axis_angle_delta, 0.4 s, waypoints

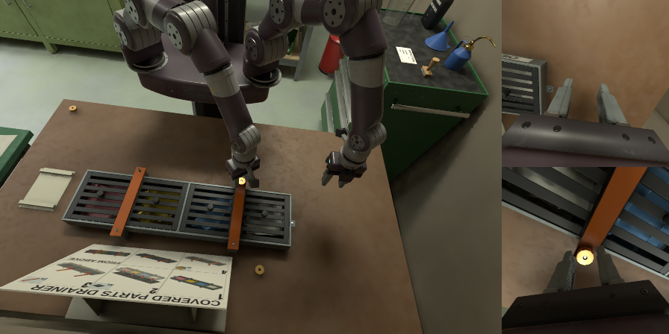R 361 162 73, 0 0 -100, 58 -81 0, 37. L 370 445 146, 0 0 -100, 0 100 0, 42. Base. Camera 770 166 812, -53 3 -85, -8 99 8

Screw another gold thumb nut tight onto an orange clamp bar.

right position: 0.1 0.1 0.0; rotation: 0.12 0.02 -0.99 0.3; gripper: 1.7
left position: 0.0 0.0 0.0; rotation: 0.99 0.10 0.04 0.1
base: 0.0 0.1 0.0
